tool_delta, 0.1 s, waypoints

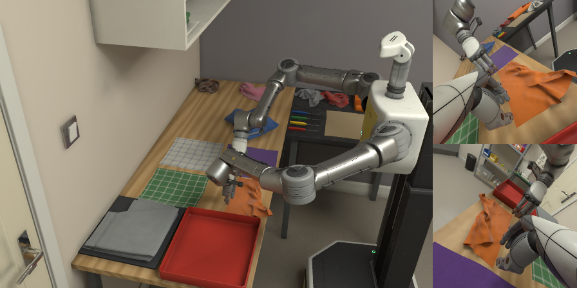R 109 1141 1610, 1 100 0, -29 0 -96, 29, tips 15 28 134, 24 73 136, 7 73 136, -11 74 131. L 53 1142 1416, 1 100 0, -27 0 -96, 26, tips 15 -31 134, 25 -71 135, 7 -74 136, -11 -74 131. Base. Camera 1195, 0 53 85, 100 0 0

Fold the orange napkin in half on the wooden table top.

R501504535500500500499t500500500i500500500m500500499r500500500 L498499534500500502503t500503500i500499500m500501499r500500500 B500500500
